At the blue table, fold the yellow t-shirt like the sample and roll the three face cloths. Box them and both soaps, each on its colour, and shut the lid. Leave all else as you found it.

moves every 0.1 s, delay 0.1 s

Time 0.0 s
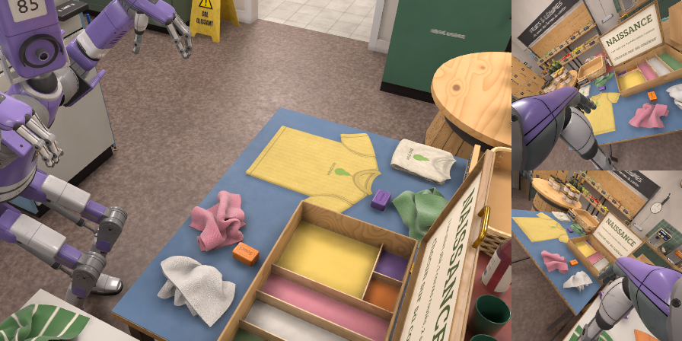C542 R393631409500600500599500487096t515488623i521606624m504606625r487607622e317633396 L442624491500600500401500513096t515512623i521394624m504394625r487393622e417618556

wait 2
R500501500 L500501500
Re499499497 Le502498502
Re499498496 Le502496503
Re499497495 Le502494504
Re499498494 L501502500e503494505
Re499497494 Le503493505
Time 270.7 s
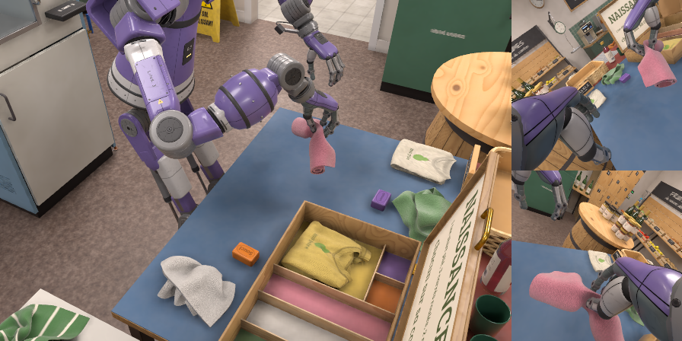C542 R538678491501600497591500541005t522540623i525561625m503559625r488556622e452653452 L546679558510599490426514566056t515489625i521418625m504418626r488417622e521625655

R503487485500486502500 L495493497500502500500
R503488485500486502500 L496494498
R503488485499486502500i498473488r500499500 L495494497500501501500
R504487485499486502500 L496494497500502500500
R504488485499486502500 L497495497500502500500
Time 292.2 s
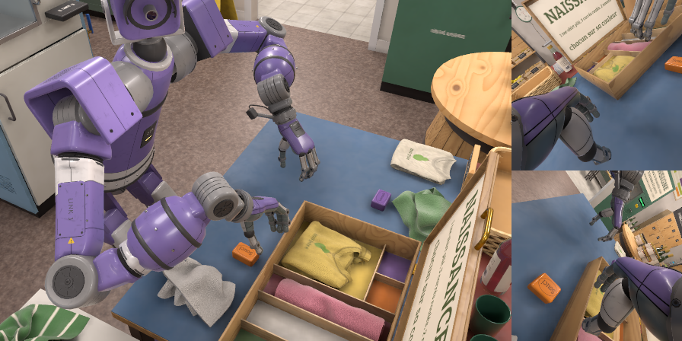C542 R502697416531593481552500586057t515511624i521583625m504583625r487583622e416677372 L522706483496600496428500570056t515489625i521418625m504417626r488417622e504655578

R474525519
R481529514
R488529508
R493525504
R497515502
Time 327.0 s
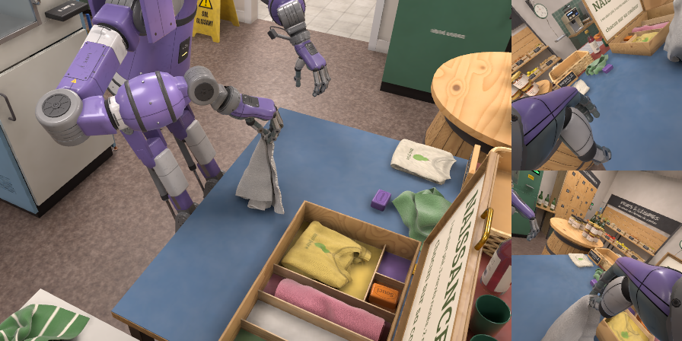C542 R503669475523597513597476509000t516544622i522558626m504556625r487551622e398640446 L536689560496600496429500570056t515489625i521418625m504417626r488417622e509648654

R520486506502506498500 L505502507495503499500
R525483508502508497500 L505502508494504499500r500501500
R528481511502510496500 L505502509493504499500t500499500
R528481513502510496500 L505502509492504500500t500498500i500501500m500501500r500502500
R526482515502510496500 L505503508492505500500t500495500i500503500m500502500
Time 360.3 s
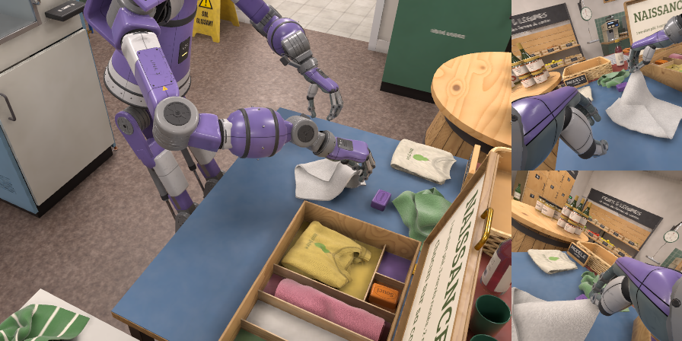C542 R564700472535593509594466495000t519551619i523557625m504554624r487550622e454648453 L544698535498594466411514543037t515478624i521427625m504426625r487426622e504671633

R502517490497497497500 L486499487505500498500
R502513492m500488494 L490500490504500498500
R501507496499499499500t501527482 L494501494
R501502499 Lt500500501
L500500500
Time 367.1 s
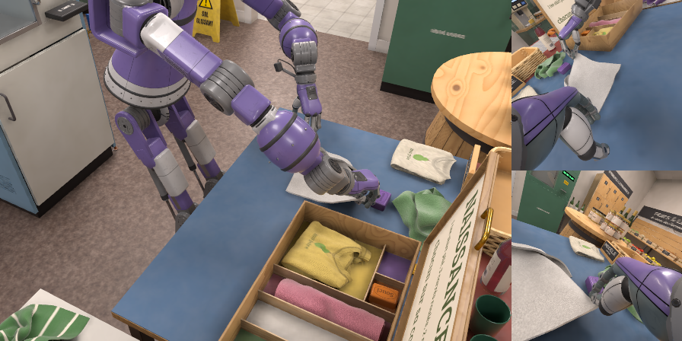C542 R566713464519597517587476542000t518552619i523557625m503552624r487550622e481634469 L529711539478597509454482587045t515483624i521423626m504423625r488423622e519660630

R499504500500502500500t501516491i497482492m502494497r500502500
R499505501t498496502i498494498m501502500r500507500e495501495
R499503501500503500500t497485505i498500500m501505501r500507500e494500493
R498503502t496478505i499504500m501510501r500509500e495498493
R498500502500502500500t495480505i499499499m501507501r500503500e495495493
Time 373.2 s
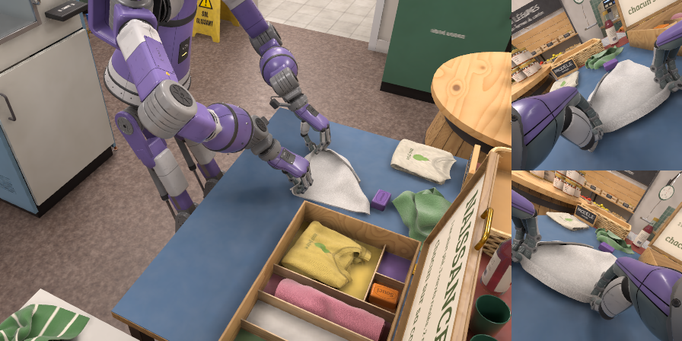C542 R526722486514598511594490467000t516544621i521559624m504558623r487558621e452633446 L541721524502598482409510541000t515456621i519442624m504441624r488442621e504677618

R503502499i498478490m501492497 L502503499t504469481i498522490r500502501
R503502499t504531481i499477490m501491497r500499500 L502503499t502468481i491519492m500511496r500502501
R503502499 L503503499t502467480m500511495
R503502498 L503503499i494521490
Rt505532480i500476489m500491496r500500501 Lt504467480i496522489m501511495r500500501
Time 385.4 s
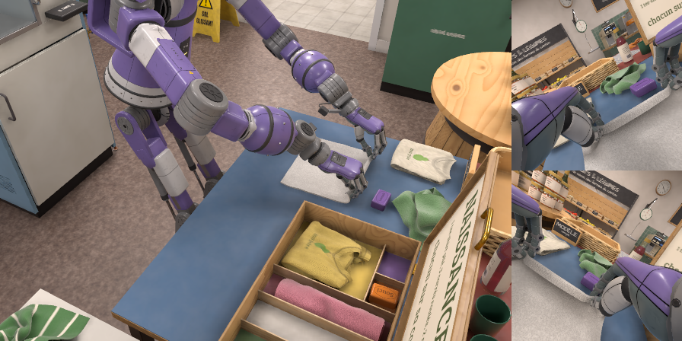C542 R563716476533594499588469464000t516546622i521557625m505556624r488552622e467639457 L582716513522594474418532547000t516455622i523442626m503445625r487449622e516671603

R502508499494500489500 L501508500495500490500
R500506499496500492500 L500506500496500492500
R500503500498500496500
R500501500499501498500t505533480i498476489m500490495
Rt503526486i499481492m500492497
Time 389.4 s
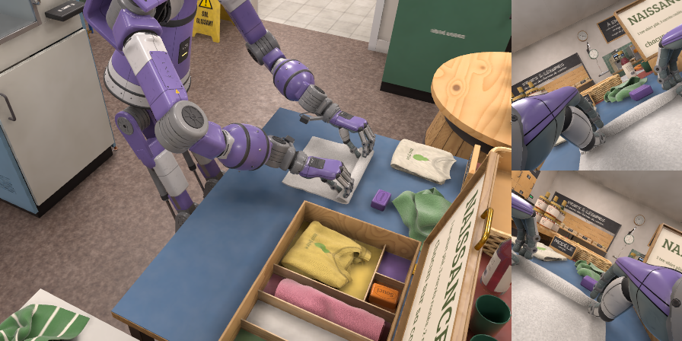C542 R557718479554584495579448469009t515534624i521558625m504558625r488558621e455653457 L576718516537584461427553543009t515466624i521442625m504442625r487442622e501680610

R499498501505499510500t500499500i500503501m500503500r500503500 L499498500505501510500t500501500i500497500m500497500r500497500
R499498500504500509500i500502500r500503500 L499498501505501509500
R499499501503500508500t500497500i500503500m500503500r500503500 L498499500505500508500t500503500i500496500m500497500r500496500
R499498501503500508500t500499500i500502500m500501500r500501500 L499498501505500507500t500502500i500498500r500498500
R498499501503500508500t500496500i500504500m500504500r500503500 L499498500505500507500t500504500i500496500m500496500r500496500
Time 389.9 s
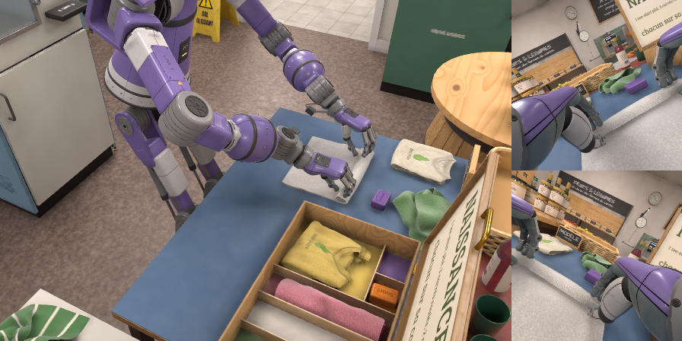C542 R556718479538593503587466466017t515531624i521563625m504563625r488563621e459644454 L574718517521593469419535548017t515469624i521437625m504437625r487437622e513672612

R498499500503500508500t500498500i500501500m500502500r500502500 L499498501505500508500t500502500i500498500m500498500r500498500
R499499501503499508500t500496500i500504500m500504500r500504500 L499499501504500508500t500504500i500496500m500496500r500496500
R500498500503500509500t500499500i500502500m500501500r500502500 L500499501504500507500t500502500i500498500m500498500r500498500
R500498500503500508500t501496500i500505500m500504500r500504500e511484501 L500499500504500506500t500504500i500496500m500496500r500496500
R500499500503500506500t501499500i500501500m500501500r500501500 L500498499504501506500t500502500i500498500m500499500r500498500
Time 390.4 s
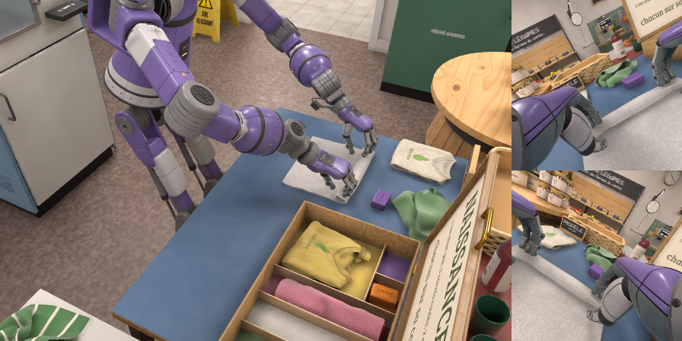C542 R555717480525597507591479465024t514527624i521567625m504566625r488567621e463639454 L574717518510596476416522550025t515473624i521433625m504433625r487433622e517668611

R501498500t500495500i500504500m500505500r500504500 Lt500504500i500496500m500496500r500496500
R500499500500500502500t500498500i500501500m500501500r500501500 L500498500t500502500i500498500m500498500r500499500
R501497500t500495500i500505500m500505500r500505500 L500497500t500505500i500496500m500495500r500496500
R501496501500500500500t500498500i500501500m500501500r500502500 L501496499t500502500i500499500m500499500r500498500
R501496501t500495500i500505500m500505500r500505500 L501497498t500505500i500496500m500496500r500495500
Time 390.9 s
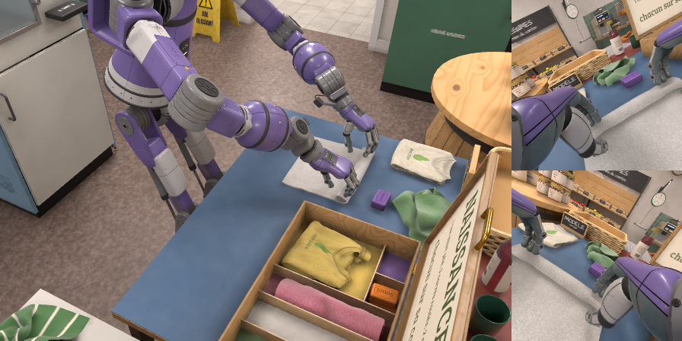C542 R555716480521597509592484464035t515522624i521572625m504572625r488573622e465634454 L573716517506597478416517551036t514479624i521428625m504428625r487427622e520666610

R501497500t500499500i500501500m500501500r500501500 L500496498t501502500i500498500m500499500r500498500
R502496501t500495500i500505500m500505500r500505500 L500496498t501505500i500495500m500495500r500495500
R502495501t500499500i500501500m500501500r500501500 L500495498t500501500i500498500m500498500r500499500
R502495501t500495500i500505500m500505500r500505500 L501495497t500505500i500495500m500495500r500496500
R502496501t500496500 L501495497
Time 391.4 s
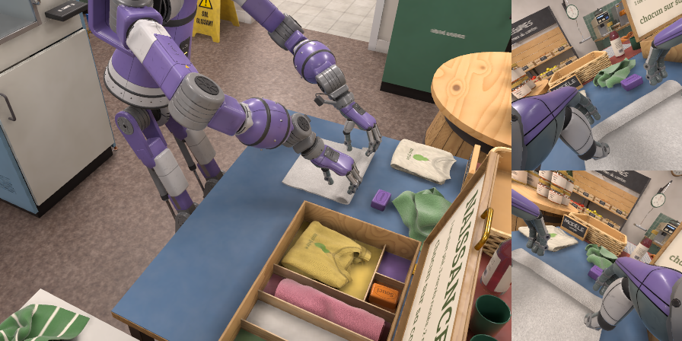C542 R556714480521597509592484464044t515518624i521577626m504577625r488577622e466633454 L574714516506597478416517551045t515483624i521423625m504423625r487423622e520666609

R502497501 Lt500503500
hold
L500500500
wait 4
L499500500
hold
hold
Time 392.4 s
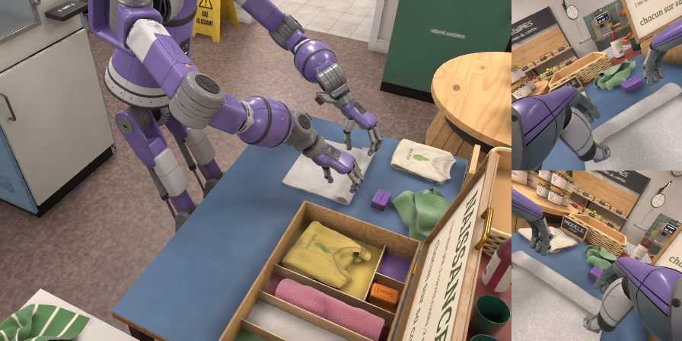C542 R556713480521597509592484464050t515514624i521579625m504580625r488580622e466633454 L574713516506597478416517551050t515486624i521420625m504420625r487420622e521665608

hold
R507505503499500498500t500497500i500503500m500503500r500503500 L503505496499500499500t500503500i500497500m500497500r500497500
R513509506499500497500t500498500i500502500m500502500r500502500 L505510492499500498500i500498500
R513511507499500497500t500495500i500504500m500504500r500504500 L505511491499500497500t500504500i500496500m500496500r500495500
R509509504499500499500i500503500m500503500r500503500 L504509494t500503500
R504509502502500505500e513496508 L503508497502499504500
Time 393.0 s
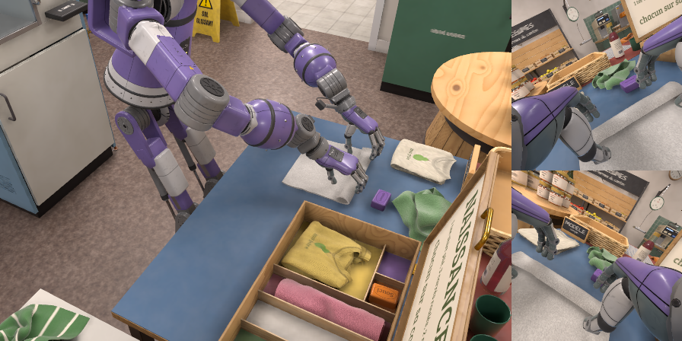C542 R560716482524597508591481464056t514512624i521582626m504582625r488583622e468636457 L575716513508597477416519551056t515489624i521418625m504417625r487417622e520666606

R503507500504500510500e518484508 L502507498505499510500e512489488
R503505499505500513500 L503505499507500512500e514485485
R502505499506500514500 L502505499508500513500
R502502499505500514500e517486513 L501504499508500513500
R500501500504500512500 L499502500507500511500
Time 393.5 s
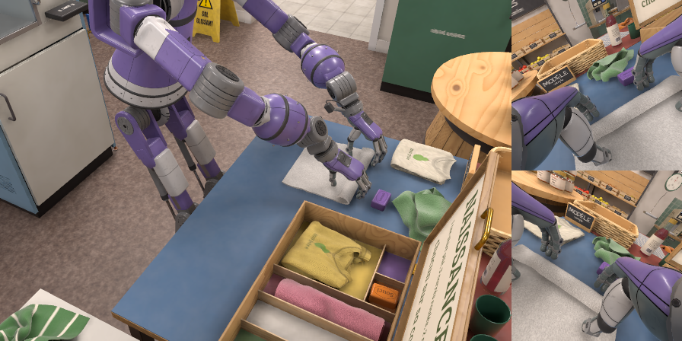C542 R561720483507599514593498464060t514509624i521584625m504584625r488585622e477630462 L576720512493599485414502551060t515491624i521416625m504416625r487415622e524662599

R495501503 L496500502
R491499505500500500500 L492499505500500500500
R488498505498500495500 L489498506497500494500
R489497506497500491500 L489497506495500492500
R489497505497500490500 L489496505495500491500
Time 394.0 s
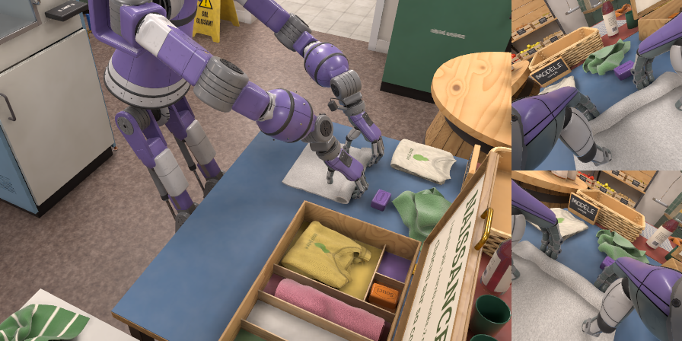C542 R558720484501599516593504464061t514509624i521584625m504585625r488585622e475629461 L572720514489599489414496551060t515491624i521416625m504416625r487415622e524662601

R489497505496500490500 L490497505495500491500
R489497505496500491500 L490497506495500492500
R489498506497500492500 L489497506495500493500
R490498506498500494500 L489498505496500494500
R490499505498500495500 L489499505497500496500
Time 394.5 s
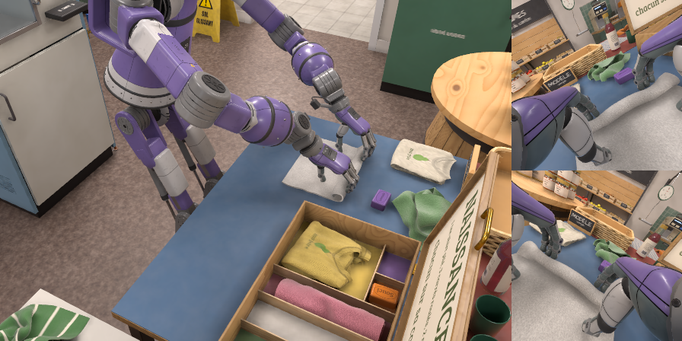C542 R553718487518598510593487465061t514509624i521584625m504585625r488585622e467635455 L567718517503598480415513551060t515491624i521416625m504416625r487415622e518667610

R491499505499500496500 L490499505498501497500
R490500505499500497500e494503496 L491499505498501498500
R490500505500500499500 L491501505499500499500
R490500505 L490501505e498500507
R491500505501500502500 L490500504501500501500
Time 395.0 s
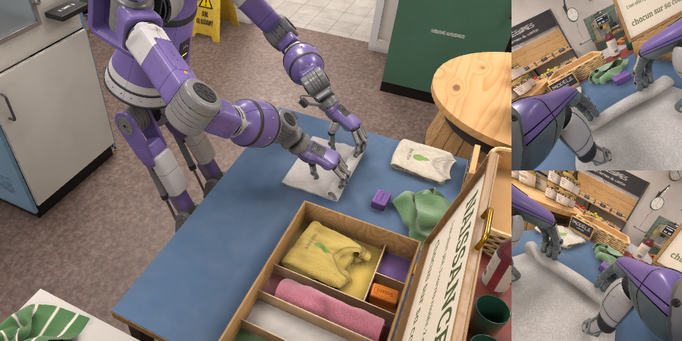C542 R548718489523597508592482465061t514509624i521584625m504585625r488585622e463637454 L563718519507597477416518551060t515491624i521416625m504416625r487415622e516669615

R490501505 L490501505502500502500
R490502505501500503500 L490502506502500503500
R490500505501500503500 L491500505
R494495503500500499500 L494495503499500499500
R498490501498500495500 L498490501498500496500
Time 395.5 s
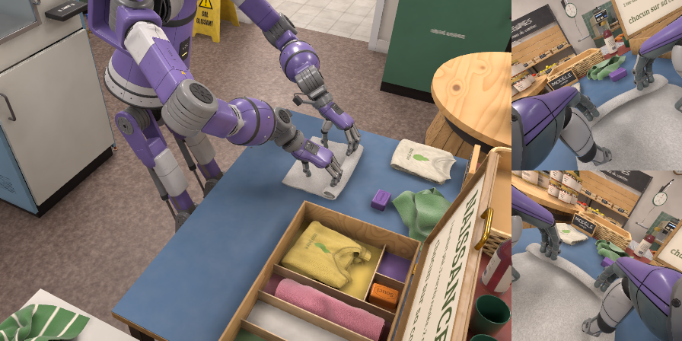C542 R543718492519598510592485464061t514509624i521584625m504585625r488585622e462637453 L558718521505598479415515551060t515491624i521416625m504416625r487415622e515669617

R505491497498500495500 L504491498497500496500
R511496495498500497500 L511495494498500497500
R520499490e510497505 L520499489
R525500488e513495506 L525499487
R519499490e510496504 L519500491
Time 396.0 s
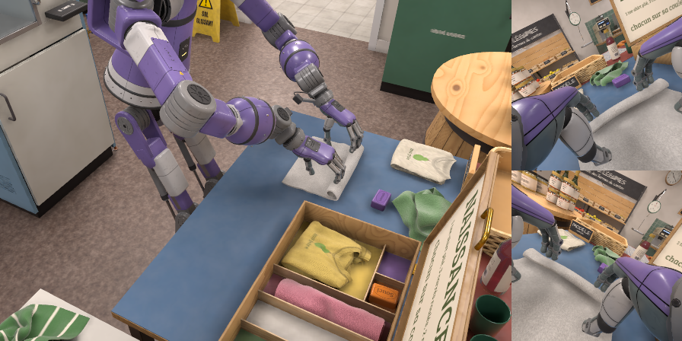C542 R548715489525597507591479465061t514509624i521584625m504585625r488585622e463636453 L563715519510597476416521550060t515491624i521416625m504416625r487415622e517668614

R507500496e503499502
hold
R500499500500500499500 L499499500
hold
hold
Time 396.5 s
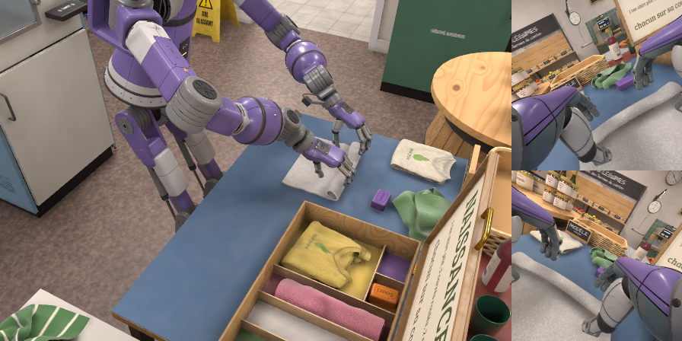C542 R552714487525597507591479465061t514509624i521584625m504585625r488585622e464636454 L566715517510597476416521550060t515491624i521416625m504416625r487415622e517668613

R504506498 L504505498500500499500
R507511496 L508511496500500500500
R507512497502500505500 L508512496503500505500
R505508498504500511500 L505508497506500509500
R503505499506500514500 L502505499508500512500
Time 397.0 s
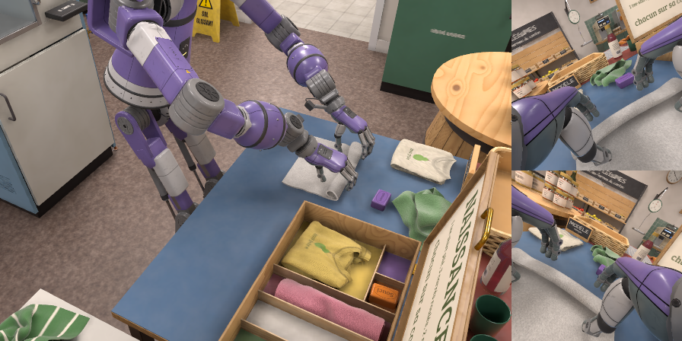C542 R554719486521597509592484464061t514509624i521584625m504585625r488585622e468636457 L569718516506597478415516551060t515491624i521416625m504416625r487415622e519666609

R501504499506500514500e520479508 L501505500508500513500
R501503499506500514500 L501503499508500513500
R501501500505500513500 L501502499507500512500
R497500502 L497500501504500507500
R493499504500500501500 L492499504501500501500
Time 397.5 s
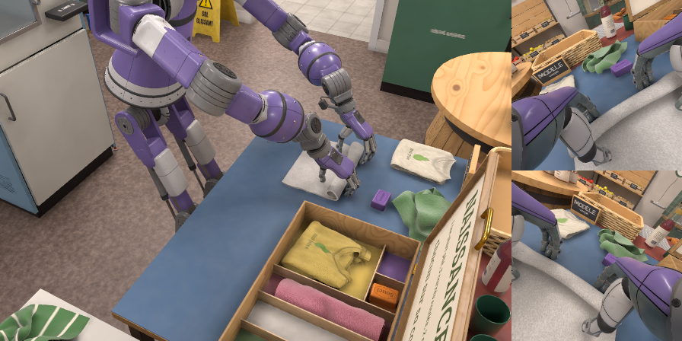C542 R554720486499598517593507464061t514509624i521584625m504585625r488585622e475628460 L568720516486599490415493551060t515491624i521416625m504416625r487415622e524662602

R489499505498500496500 L490498506498500495500
R489497505497500492500 L490497506495500492500e495506520
R489497505496500489500e482511488 L490496506493500490500e492507522
R490496505495500488500 L489497505493500490500e490508521
R489495506495500489500 L489496505494500490500
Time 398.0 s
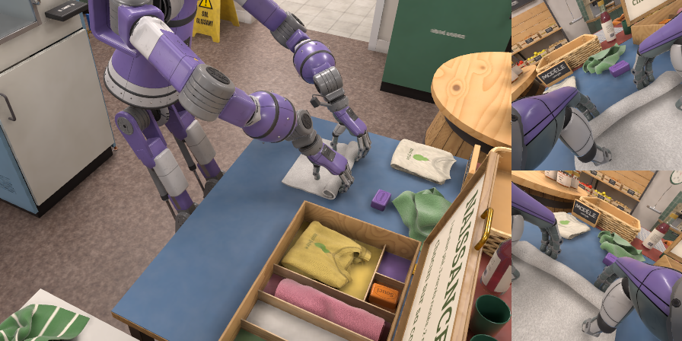C542 R549719489509599513593496464061t514509624i521584625m504585625r488585622e468631455 L564719519496599484414504551060t515491624i521416625m504416625r487415622e520665611

R489497506496500490500 L489497506495500492500
R490498505497500492500 L489497505495500493500
R490499505498500494500 L490499505496500494500
R490499505499500495500 L490499505497500496500
R489500505499500497500 L490498505498500497500
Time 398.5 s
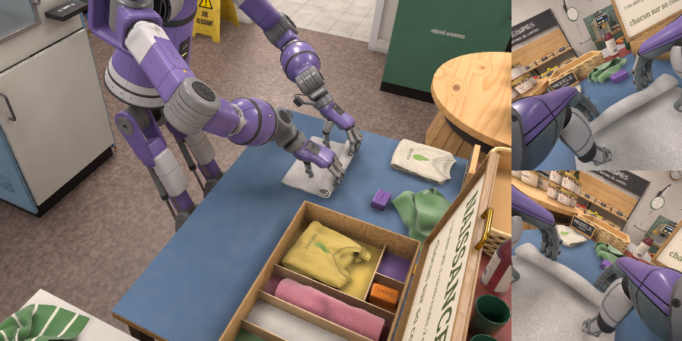C542 R544717491524597507591480465061t514509624i521584625m504585625r488585622e461637452 L559718521509597476416520550060t515491624i521416625m504416625r487415622e515669619

R490500505 L490500505
R490500505 L490501505
R491500505e498499498 L491501505501500501500
R491501505501500501500e499498499 L491501505
R490501506501500503500 L489501505501500502500
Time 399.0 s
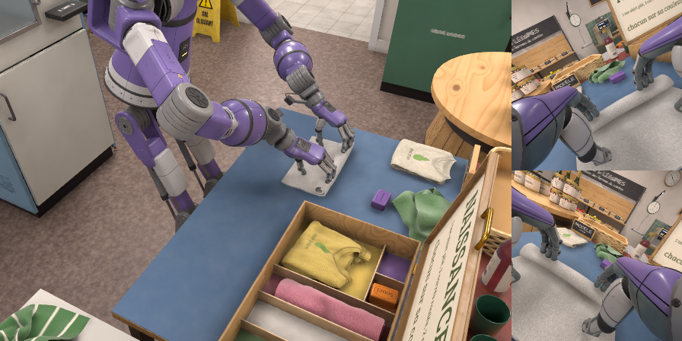C542 R539717493526596507591478465061t514509624i521584625m504585625r488585622e459638451 L554717523510596476416522550060t515491624i521416625m504416625r487415622e512670622

R489501505501500503500 L489501505502500503500
R492499504500500501500 L492498504501500501500
R496495502499500498500t501501500r500498500 L497494502499500498500t500498500i500501500r500503500
R499490500499500497500i500499500m500499500r500499500 L499490501498500497500t500499500m500501500r500501500
R500488500499500497500t500504500i500497500m500497500r500498500 L500488500t500497500i500503500m500503500r500502500
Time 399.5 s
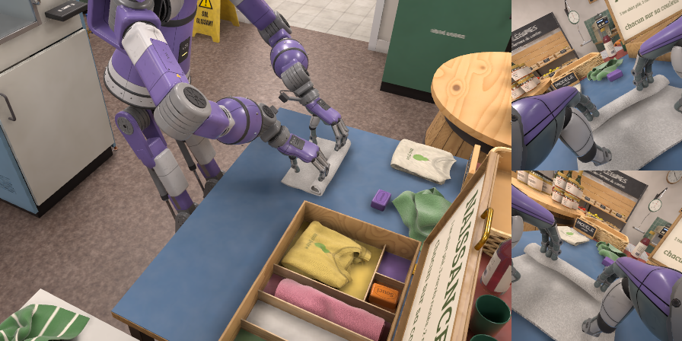C542 R535716495524597507591480465061t515509624i521584625m504585625r488584622e458638451 L550716525509597476416521550060t515490624i521416625m504416625r487415622e511670624

R501488499500500500500t500506500m500499500r500495500 L500489500500500501500t500495500m500501500r500505500
R500491500502500503500t501518498i500491499m500495499r500495500 L500492500502500503500t501484499i499509500m500504500r500506500
R499494500502500505500t500503500i500496500m500495500 L500494501503500504500t500497500i500504500m500504500r500503500
R498496501502500505500t500509499i500494500m500495500r500496500 L499495501503500504500t500491499i500507500m500505500r500503500
R496498502502500504500t499497501i500499501m500499501r500498500e504491499 L496498502502500504500t500502500i500501500m500502500
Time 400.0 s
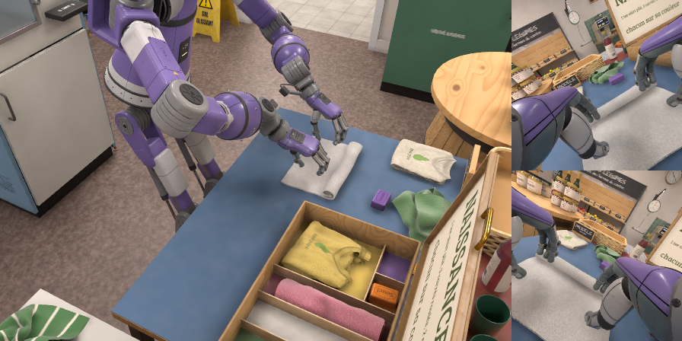C542 R535711495523597508592481464042t516522624i521577625m504579625r488579622e457635449 L550712525508597477416518550043t515479624i521423625m504420625r487421622e513669624

R493500503501500503500t500500501i500496500m500495500r500495500e502494499 L494500504501500503500t500499500i500503500m500505500r500505500
R489501505501500503500t500504500i500496500m500497500 L490501506501500502500i500501500m500501500
R485503507t501516497i500490498m500495499r500495500 L486503508501500502500t501490498i500506499m500502499r500505500e499499507
R482504509501500502500t500502500i500497500m500496500 L482504509501500502500t500499500i500502500m500502500r500503500
R481505509t500506498i500495499m500496499 L481505510501500502500t500500501i500502500m500504500
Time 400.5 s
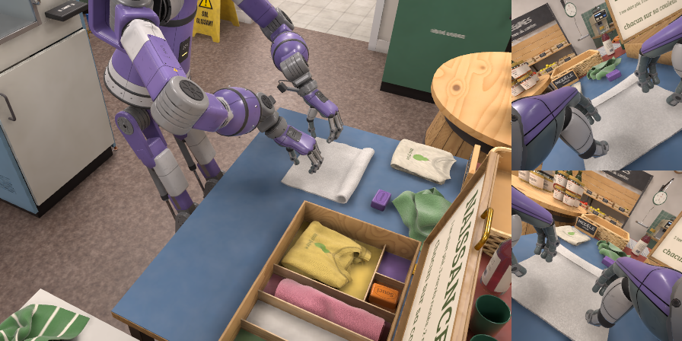C542 R529712498517598510592487464025t516530623i521568625m504573625r488572622e457634448 L545712528502598480415512551032t516474623i521429625m504425625r487428622e513668627

R488503506500500501500t499493501i500503500m500498500 L487503507m500504501
R495502503500500501500i500502500 Lt500493499i500504500m500501500
Ri500503501 Lt502477493i500512497m500505498
Lt500502500i500499500m500501500
Rt501497500i500503500m500503500r500502500 L500500499t499512502i500493501m500498501r500498500
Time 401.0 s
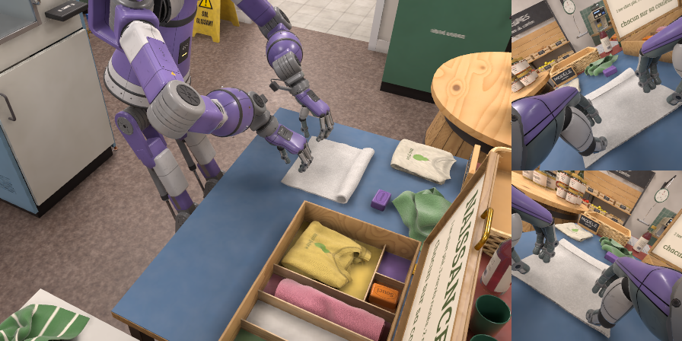C542 R525713500516598511593489464031t514524624i521570625m504570625r488571622e456635448 L540713531501598481415511551020t516467622i521435624m504429625r487429622e511668628

R502498499500500499500 L502498498500500499500
R505497498499500498500t500497500r500503500 L505497497499500498500
R509496496499500498500t500496500i500503500m500503500r500503500 L508496496499500498500t500505500i500496500m500497500r500497500
R511497495499500498500i500503500r500503500e504496501 L510497495499500498500t500502500i500498500m500498500r500498500
R513497494499500498500t500496500i500504500m500504500r500504500e505495501 L512498493499500498500t500505500i500495500m500495500r500495500
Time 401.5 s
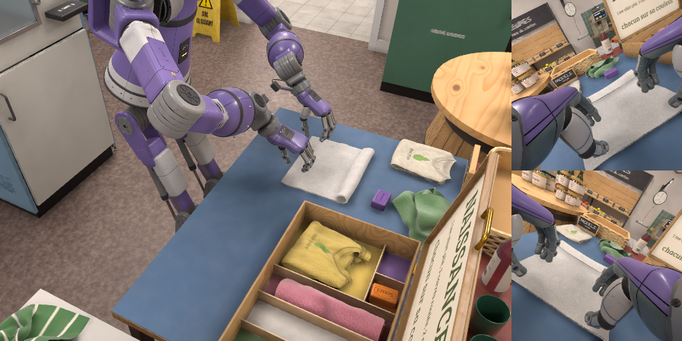C542 R527712499517598510592487464039t515520624i521573625m504574625r488574622e456635448 L542712529503598480415513551037t515480624i521427625m504427626r487426622e512668628

R514498493499500498500e505497502 L514498492499500498500t500502500i500498500m500498500r500498500
R516499492499500498500t500495500i500504500m500504500r500504500e504499502 L516498491499500498500t500505500i500495500m500495500r500495500
R517499492499500498500t500497500e505499502 L517498491499500498500t500502500i500498500m500498500r500498500
R518499491499500498500t500495500i500505500m500505500r500505500e506499502 L518500491498500498500t500506500i500495500m500495500r500495500
R520499490499500497500t500498500i500502500m500502500r500502500e506499503 L519500490t500502500i500498500m500498500r500498500
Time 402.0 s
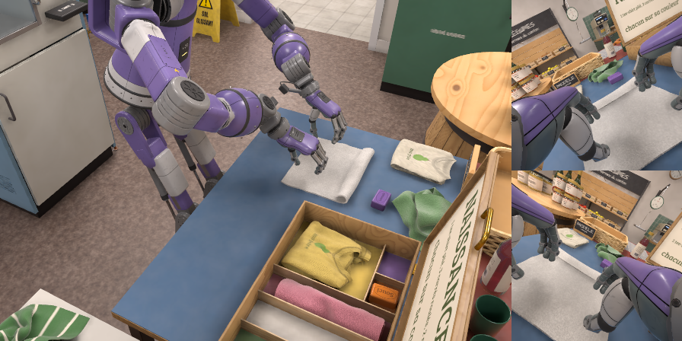C542 R535711496521597508592484464050t515514624i521579625m504579625r488580622e458633449 L549711525506597478415517551049t515485624i521421625m504421626r487421622e514668624

R521499489t500496500i500504500m500504500r500504500 L520500489499500498500t500505500i500495500m500495500r500495500
R522500489500500498500 L522499488499500498500
R526501486 L527502487
R531502484e515497508 L532501484
R533502483e518496510 L533503484
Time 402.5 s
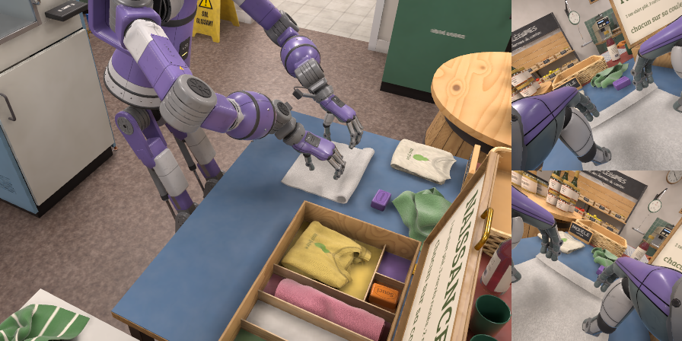C542 R548711489524597508591480465060t515510624i521584625m504584625r488585622e464632452 L563711519509597477416520550060t514490624i521416625m504416626r487415622e519666614

R530504485 L529505485
R523510488 L523510488499500499500
R515516492 L515515492
R508517496500500502500 L509516496502500502500
R505512498502500506500 L505512498504500506500
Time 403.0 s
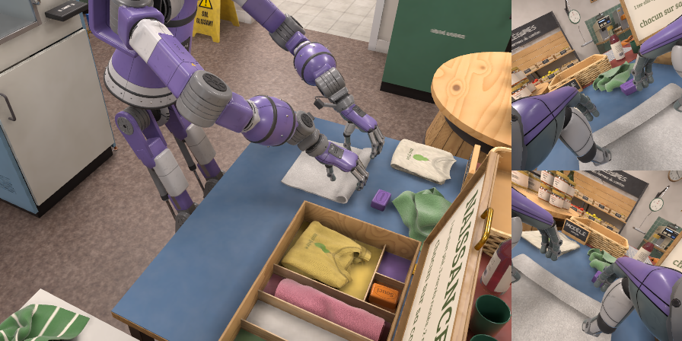C542 R561716483523597508592481465060t515510624i521584625m504584625r488585622e471635458 L575716513509597476416520551060t514491624i521416625m504415626r487415622e521665605

R503508499504500510500 L503508499506500509500e510488487
R502506499505500512500 L502506499507500511500
R501504499505500513500 L502504499508500512500
R501503499505500513500e517487512 L500504500508500512500
R500500500504500510500 L498501500505500509500
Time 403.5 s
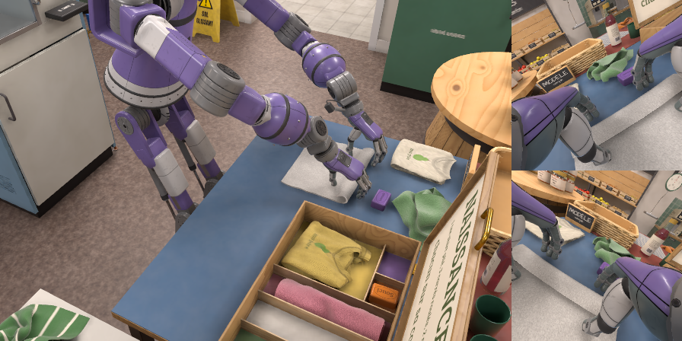C542 R561720483505599515593501464060t515510624i521584625m504584625r488585622e479628464 L576720513491599487414498552060t514491624i521416625m504415626r487415622e526659597

R496500502502500506500e501500501 L496500502503500505500
R492499504500500501500e493504494 L493498503500500500500
R489499505498501496500 L490499505498500496500
R489498506497500492500 L489498506496500493500
R490496506497500491500 L490496506495500492500
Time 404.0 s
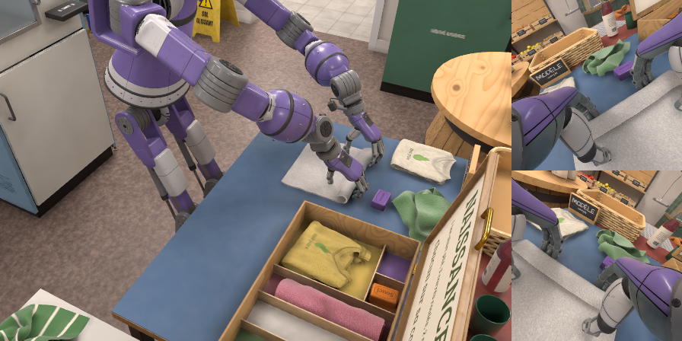C542 R558720484502599516593504464060t515510624i521584625m504584625r488585622e475630461 L572720514488599489414496552060t514491624i521416625m504415626r487415622e525661601

R490497505497500491500 L490497506495500492500
R490497505496500491500 L490498505495500492500
R489498505497500492500 L490498505495500493500
R490498505497500493500 L490498505495500494500
R490499505498500495500 L490498505497500495500
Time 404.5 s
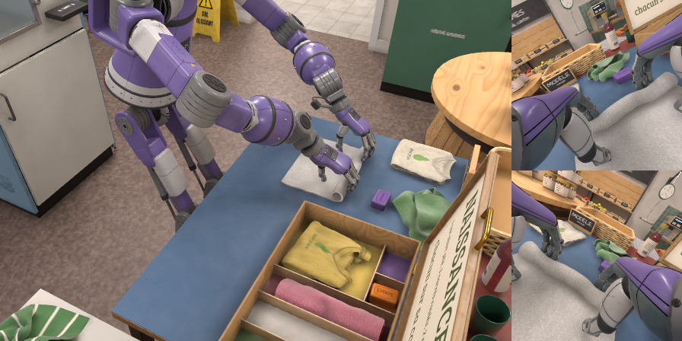C542 R554718487516598510593489464060t515510624i521584625m504584625r488585622e468634456 L568718516501598481415511551060t514491624i521416625m504415626r487415622e521665609

R490499505499500496500 L490498505498500496500
R490500505 L490499505e497502510
R491500505500500498500e495501497 L490501505499500499500e498501509
R491500505500500499500 L491500504
R491500504 L491501505500500501500
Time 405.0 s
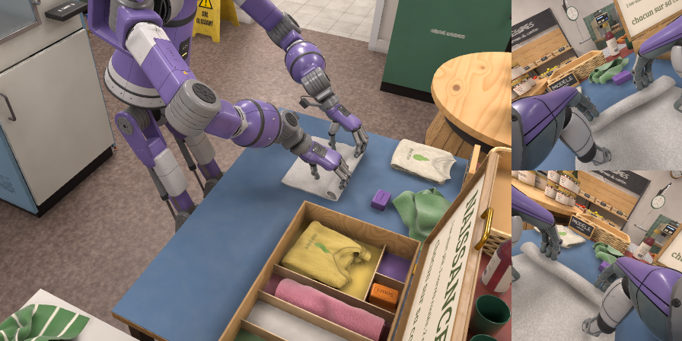C542 R549718489522597509592482465060t515510624i521584625m504584625r488585622e463638454 L563718518507597477416518551060t514491624i521416625m504415626r487415622e518667614

R490501505500500502500 L491501505501500502500
R490501505501500503500 L490501505502500502500
R490501505501500504500 L490500505502500502500
R492500504501500503500 L491500504501500502500
R495494503499500498500 L495494502499500499500
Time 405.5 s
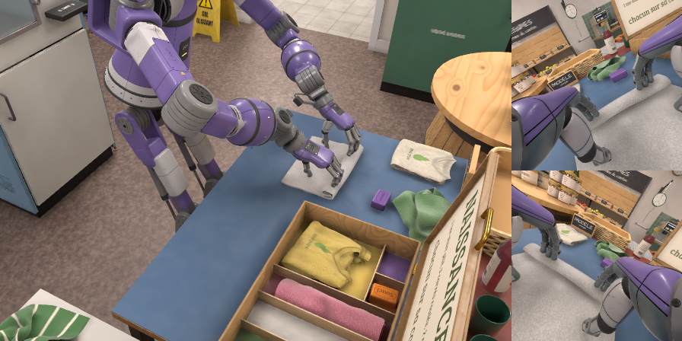C542 R543718491519598509592486464060t515510624i521584625m504584625r488585622e462637452 L558718521505598479415515551060t514491624i521416625m504415626r487415622e517667618

R499489500498500493500 L500489501496500495500
R505491497498500494500 L506491498497500495500
R512496494 L512497494498500497500
R521499491e512495505 L521499488
R526500487e514494507 L525500487
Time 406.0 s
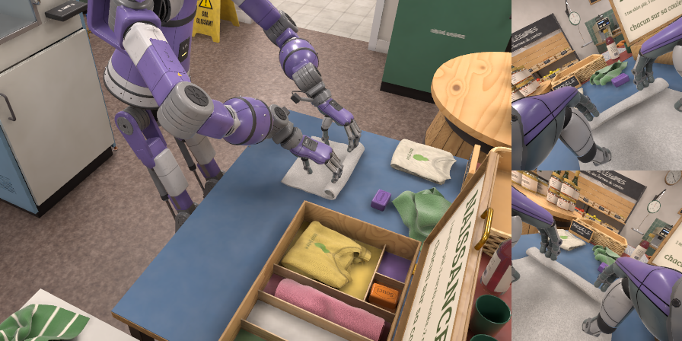C542 R545714491525597507591479465060t515510624i521584625m504584625r488585622e460638452 L559715520510597476416521550060t514491624i521416625m504415626r487415622e516668618

R519500490e510496505 L518499491
L507500496
hold
hold
hold
